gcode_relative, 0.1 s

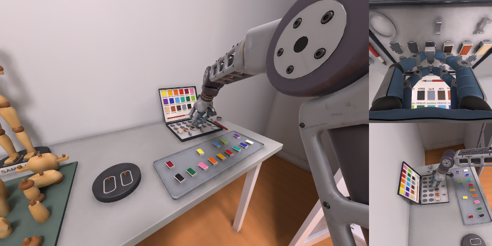R 911 347 45, 29 31 -90, -73 68 -1, 15, tips 18 -15 146, 18 15 146, -18 9 144, -18 -8 144. Base. Head 18 24. Camera 300 219 303, 87 29 -40, 31 -95 0

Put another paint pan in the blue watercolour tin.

G91 G1 X-0.3 Y-0.1 Z-3.2 A0.0 B0.0 C0.0 S0.3
M100 (thumb) 0.0 -1.1 0.0
M100 (index) 0.0 2.1 0.1
